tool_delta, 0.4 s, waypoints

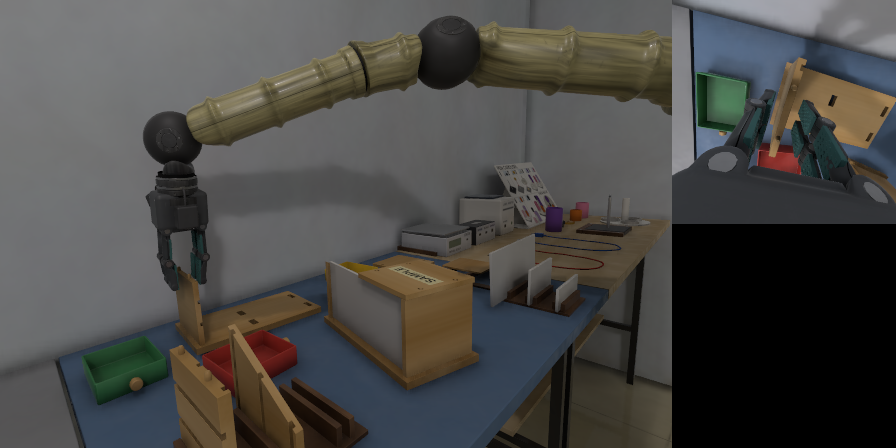R -277 177 616, -8 99 10, 79 0 61, 33. Base. Camera 306, -1 16 99, 100 5 0

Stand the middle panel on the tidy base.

R483495460498499499515 B500500500
